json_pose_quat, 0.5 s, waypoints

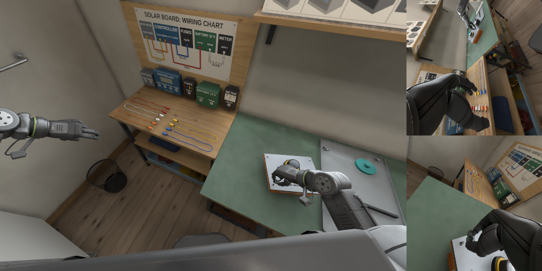R 324 -330 935, 0 -1 -100, 87 49 0, 3, tips 13 29 104, 13 50 105, 5 38 53, -8 35 47, -18 35 43. L 496 402 1091, 42 3 -91, -9 100 0, 56, tips 13 -5 105, 20 -74 106, 5 -74 106, -8 -34 55, -18 -33 50. Base. Head -5 52. Camera 126 -6 1535, 61 -5 -79, -9 -100 0
{"right": {"position": [0.324, -0.330, 0.935], "rotation": [0.002, 0.503, 0.864, -0.003], "gripper": 0.003, "thumb": [0.013, 0.029, 0.104], "index": [0.013, 0.050, 0.105], "middle": [0.005, 0.038, 0.053], "ring": [-0.008, 0.035, 0.047], "little": [-0.018, 0.035, 0.043]}, "left": {"position": [0.496, 0.402, 1.091], "rotation": [0.217, -0.043, 0.975, 0.007], "gripper": 0.056, "thumb": [0.013, -0.005, 0.105], "index": [0.020, -0.074, 0.106], "middle": [0.005, -0.074, 0.106], "ring": [-0.008, -0.034, 0.055], "little": [-0.018, -0.033, 0.050]}, "base": [0.000, 0.000, 0.000], "head": [-0.088, 0.911]}

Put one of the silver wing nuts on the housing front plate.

{"right": {"position": [0.324, -0.330, 0.926], "rotation": [0.001, 0.506, 0.862, 0.007], "gripper": 0.000, "thumb": [0.014, 0.039, 0.101], "index": [0.014, 0.041, 0.102], "ring": [-0.008, 0.034, 0.047], "little": [-0.018, 0.035, 0.042]}}
